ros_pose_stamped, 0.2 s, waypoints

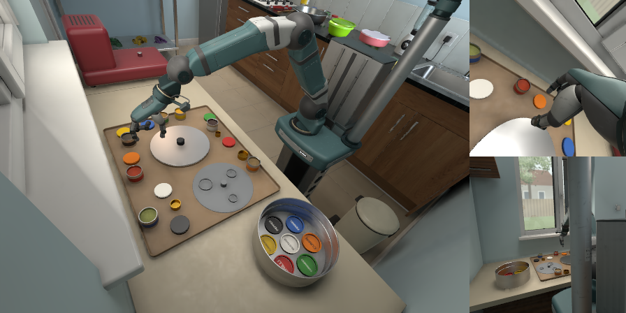R 700 -126 135, -1 0 -100, 98 -22 -1, 42, tips 15 8 125, 15 86 125, 6 44 74. Base. Camera 815 434 626, -46 -53 -71, -83 54 14
pose: {position: {x: 0.6997, y: -0.1257, z: 0.1350}, orientation: {x: -0.780, y: -0.626, z: 0.001, w: 0.002}}
gripper: {position: 0.0415}
thumb: {thumb_x: 0.0154, thumb_y: 0.0081, thumb_z: 0.1247}
index: {index_x: 0.0155, index_y: 0.0857, index_z: 0.1254}
middle: {middle_x: 0.0061, middle_y: 0.0437, middle_z: 0.0741}
base: {forward: 0.0000, left: 0.0000, turn_left: 0.000}

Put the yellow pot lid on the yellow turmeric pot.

pose: {position: {x: 0.7142, y: -0.1826, z: 0.1247}, orientation: {x: -0.803, y: -0.596, z: 0.001, w: -0.002}}
gripper: {position: 0.0422}
thumb: {thumb_x: 0.0154, thumb_y: 0.0076, thumb_z: 0.1246}
index: {index_x: 0.0155, index_y: 0.0859, index_z: 0.1254}
middle: {middle_x: 0.0061, middle_y: 0.0435, middle_z: 0.0748}
base: {forward: -0.0001, left: 0.0000, turn_left: 0.001}
